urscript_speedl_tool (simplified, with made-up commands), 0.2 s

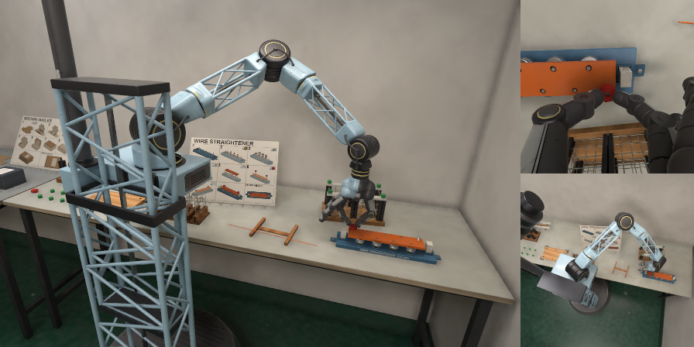R 353 570 1010, 1 100 0, -93 1 36, 11, tips 0 -17 174, 30 111 168, 0 18 176, -30 110 168. Base. Camera 653, 1 36 93, 100 -2 0

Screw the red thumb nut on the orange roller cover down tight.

speedl(in_tool([0.000, 0.003, -0.002, 0.00, 0.00, 0.00]), a=5)
rq_move(204)
set_thumb([0.000, -0.056, 0.009])
set_index([0.000, 0.056, -0.046])
set_middle([0.000, 0.063, 0.014])
set_ring([0.000, 0.043, -0.033])
set_base([0.000, 0.000, 0.00])
